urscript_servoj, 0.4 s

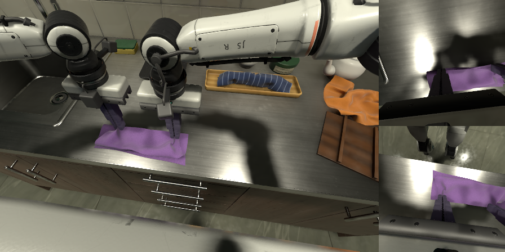R joints 100 -3 -103 85 -78 77 86, 394 85 933, 0 0 -100, 0 100 0, 3. L joints 98 58 -103 117 91 -83 -122, 402 253 933, 0 0 -100, 0 -100 0, 3. Torso joints 382. Base. Head 8 55. Camera 142 10 1340, 57 8 -82, 14 -99 0
servoj([1.7442, -0.0514, -1.8061, 1.4907, -1.3696, 1.3453, 1.4984]) # right
rq_move(250) # right
servoj([1.7182, 1.0172, -1.7984, 2.0413, 1.5944, -1.4507, -2.1293]) # left
rq_move(249) # left
set_torso([0.382])
set_base([0.000, 0.000, 0.0000])
set_head([0.1374, 0.9593])

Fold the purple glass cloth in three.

servoj([1.7320, -0.0564, -1.8162, 1.4780, -1.3756, 1.3413, 1.4939]) # right
rq_move(245) # right
servoj([1.7040, 1.0141, -1.8039, 2.0300, 1.5817, -1.4385, -2.1361]) # left
rq_move(245) # left
set_base([0.000, 0.000, 0.0001])
set_head([0.1348, 0.9589])
